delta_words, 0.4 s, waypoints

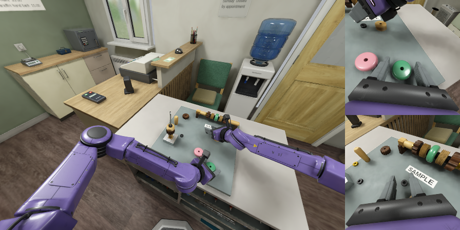R 225 541 457, -30 58 76, 93 1 36, 36. L 187 565 247, 68 58 45, 54 1 -84, 67. Base. Camera 605, 0 68 73, 100 0 0

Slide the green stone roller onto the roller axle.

R right 0 L down 3 tipaway 0 close 40 B500500500
